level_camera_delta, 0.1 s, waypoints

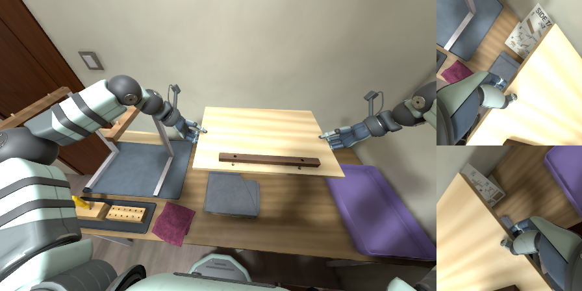R 361 369 361, -94 30 14, 32 94 14, 9, tips 14 38 103, 17 60 106, 3 59 105, -10 59 102. L -54 366 392, 95 30 -3, 28 -94 -21, 9, tips 13 -39 102, 16 -62 105, 4 -60 106, -11 -60 102. Base. Head 6 48. Camera 821, -1 75 66, 100 1 0

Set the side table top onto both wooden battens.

R474419501499500500491t502536472i500466484m501483493r501492498 L471421501499500500491t500466474i501532486m500516493r501506498 B500500500
